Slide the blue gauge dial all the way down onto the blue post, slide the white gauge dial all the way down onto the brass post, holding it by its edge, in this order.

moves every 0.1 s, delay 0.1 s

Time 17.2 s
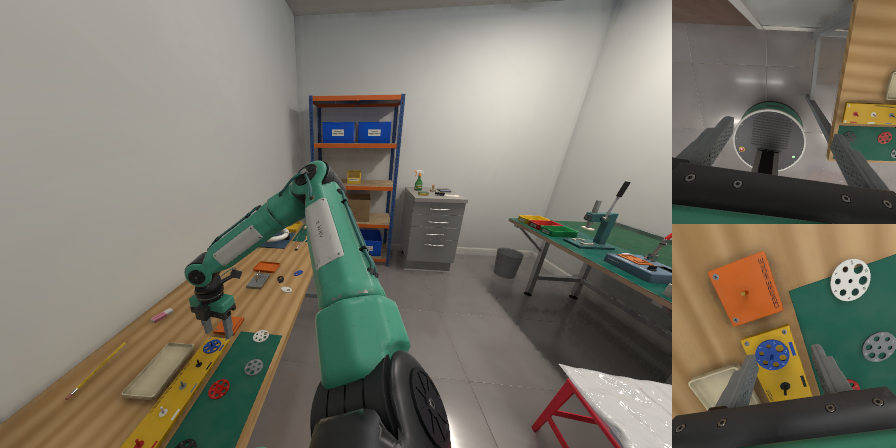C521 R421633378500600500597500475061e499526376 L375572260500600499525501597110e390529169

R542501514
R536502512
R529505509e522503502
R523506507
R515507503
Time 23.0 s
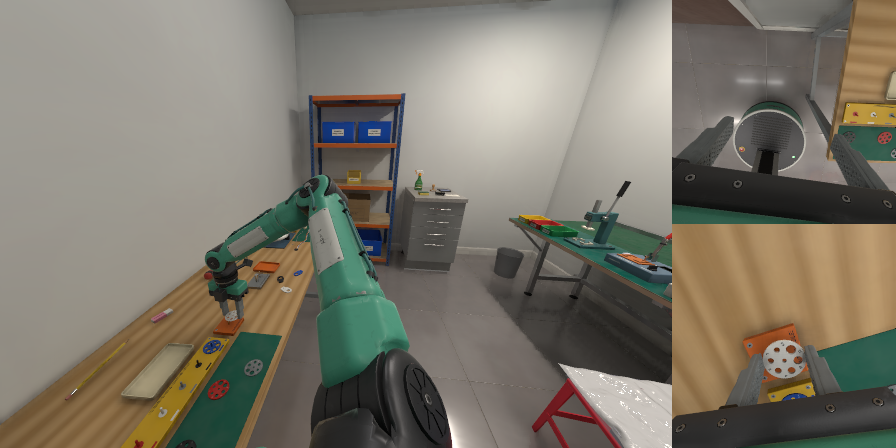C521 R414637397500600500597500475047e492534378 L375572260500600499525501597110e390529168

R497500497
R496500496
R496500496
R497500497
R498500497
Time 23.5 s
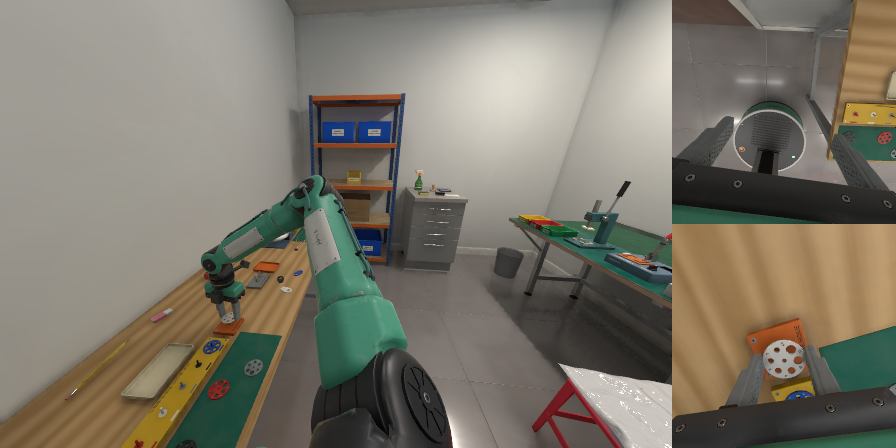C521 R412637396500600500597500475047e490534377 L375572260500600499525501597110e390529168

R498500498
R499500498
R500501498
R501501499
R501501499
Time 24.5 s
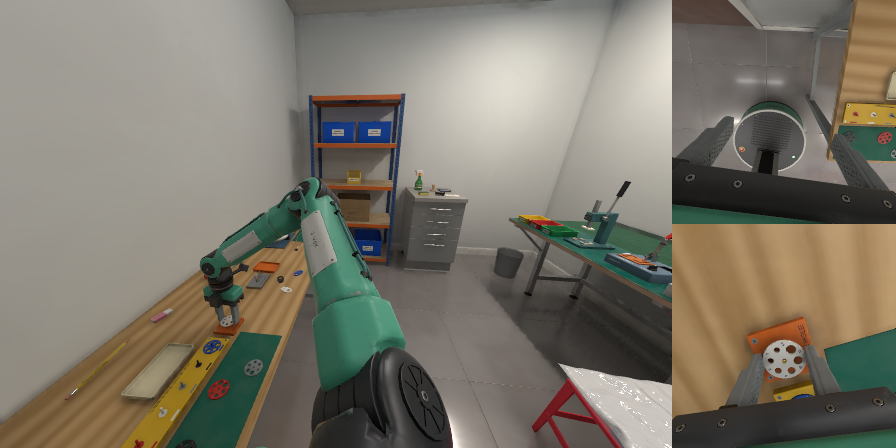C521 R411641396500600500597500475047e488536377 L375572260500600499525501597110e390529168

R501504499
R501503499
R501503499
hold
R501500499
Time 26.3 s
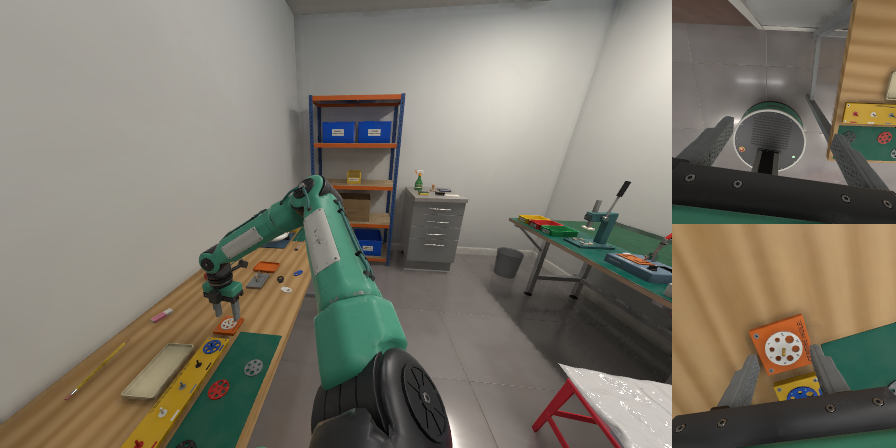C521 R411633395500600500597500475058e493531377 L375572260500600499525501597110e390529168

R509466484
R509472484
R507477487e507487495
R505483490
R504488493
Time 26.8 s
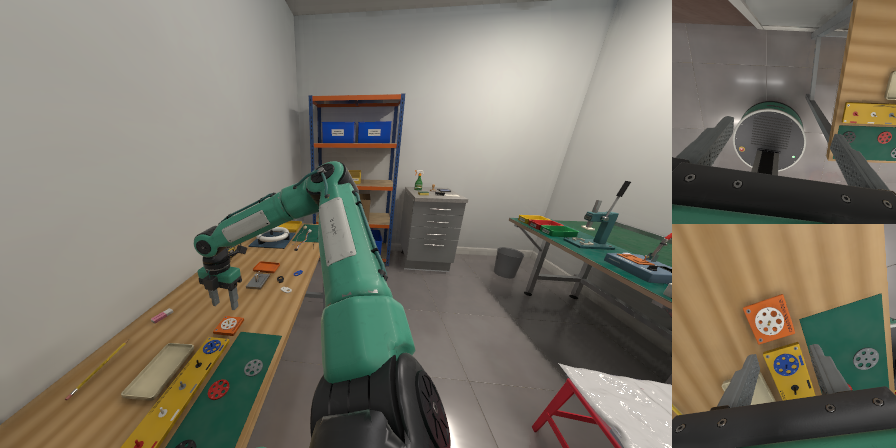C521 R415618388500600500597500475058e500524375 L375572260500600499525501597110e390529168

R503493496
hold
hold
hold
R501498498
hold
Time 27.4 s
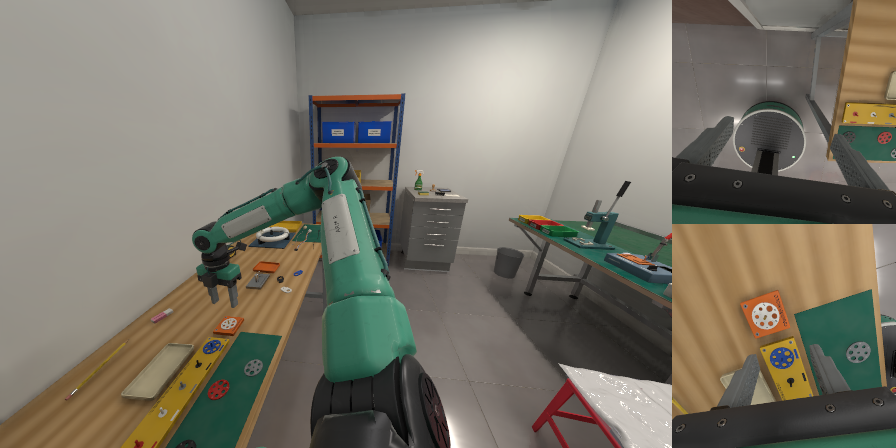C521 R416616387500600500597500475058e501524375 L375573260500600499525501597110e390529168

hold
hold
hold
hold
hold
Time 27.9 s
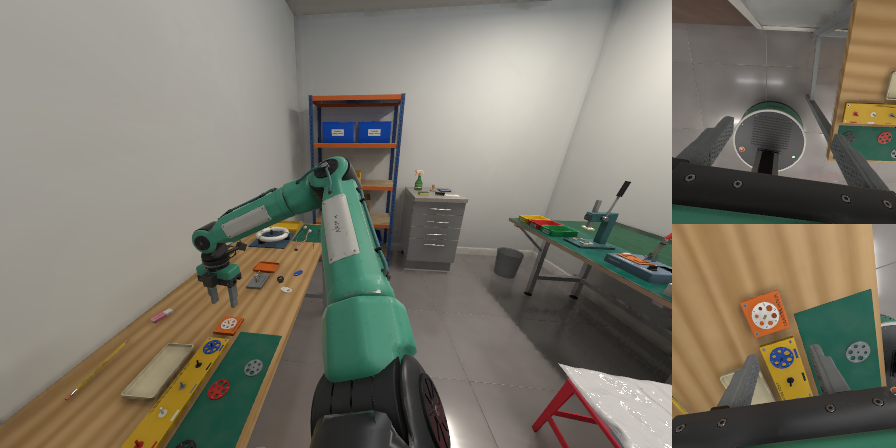C521 R416616387500600500597500475058e501523375 L375573260500600499525501597110e390529168

hold
hold
hold
hold
hold
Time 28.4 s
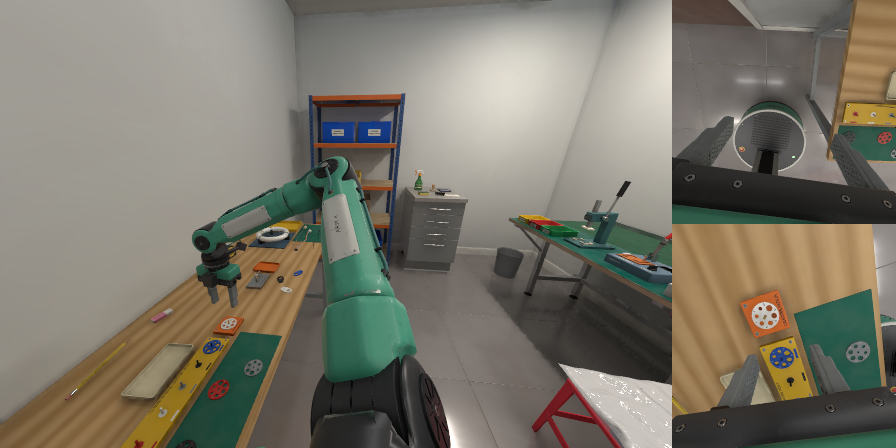C521 R416616387500600500597500475058e501523375 L375573260500600499525501597110e390529168

done
